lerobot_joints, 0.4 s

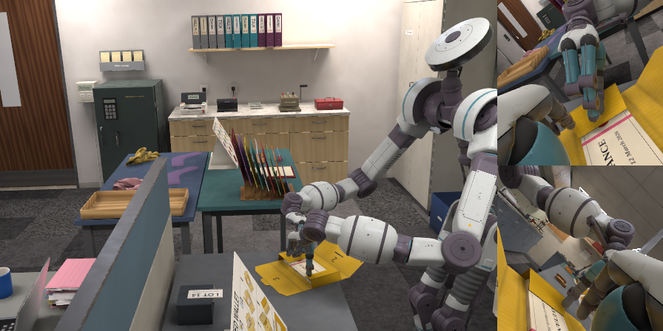R joints 37 27 -32 88 105 -54 -89, 658 3 855, 25 61 -75, -4 78 63, 15, tips 21 33 153, 23 83 155, 8 54 93. L joints 47 29 -36 90 72 -69 -47, 693 82 847, 4 -12 -99, -26 96 -12, 79, tips 23 7 152, 22 -129 153, 9 -54 93. Torso joints 532. Base. Camera 1187 1667 1714, -19 -94 -28, -98 20 -3
{"right_j1.pos": 37.3, "right_j2.pos": 27.1, "right_j3.pos": -32.4, "right_j4.pos": 88.2, "right_j5.pos": 105.4, "right_j6.pos": -54.4, "right_j7.pos": -88.7, "right_grip.pos": 13, "right_thumb_x.pos": 21.2, "right_thumb_y.pos": 33.0, "right_thumb_z.pos": 153.0, "right_index_x.pos": 22.7, "right_index_y.pos": 82.7, "right_index_z.pos": 155.1, "right_middle_x.pos": 8.2, "right_middle_y.pos": 54.2, "right_middle_z.pos": 93.1, "left_j1.pos": 47.2, "left_j2.pos": 29.5, "left_j3.pos": -35.7, "left_j4.pos": 89.5, "left_j5.pos": 72.2, "left_j6.pos": -68.5, "left_j7.pos": -47.2, "left_grip.pos": 66, "left_thumb_x.pos": 23.1, "left_thumb_y.pos": 7.3, "left_thumb_z.pos": 151.7, "left_index_x.pos": 22.0, "left_index_y.pos": -129.1, "left_index_z.pos": 152.9, "left_middle_x.pos": 8.7, "left_middle_y.pos": -54.3, "left_middle_z.pos": 92.8, "t1.pos": 531.5, "forward.pos": 0.0, "left.pos": 0.0, "turn_left.pos": 0.0}

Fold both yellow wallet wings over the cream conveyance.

{"right_j1.pos": 37.4, "right_j2.pos": 27.1, "right_j3.pos": -32.4, "right_j4.pos": 88.1, "right_j5.pos": 105.4, "right_j6.pos": -54.4, "right_j7.pos": -88.7, "right_grip.pos": 14, "right_thumb_x.pos": 21.0, "right_thumb_y.pos": 31.1, "right_thumb_z.pos": 154.2, "right_index_x.pos": 22.3, "right_index_y.pos": 83.0, "right_index_z.pos": 155.1, "right_middle_x.pos": 8.1, "right_middle_y.pos": 54.1, "right_middle_z.pos": 93.5, "left_j1.pos": 46.7, "left_j2.pos": 29.5, "left_j3.pos": -35.4, "left_j4.pos": 89.4, "left_j5.pos": 72.7, "left_j6.pos": -68.0, "left_j7.pos": -47.7, "left_grip.pos": 67, "left_thumb_x.pos": 24.6, "left_thumb_y.pos": 8.4, "left_thumb_z.pos": 151.4, "left_index_x.pos": 22.0, "left_index_y.pos": -129.2, "left_index_z.pos": 153.2, "left_middle_x.pos": 8.7, "left_middle_y.pos": -54.6, "left_middle_z.pos": 92.3, "t1.pos": 531.2, "forward.pos": 0.0, "left.pos": 0.2, "turn_left.pos": 0.0}
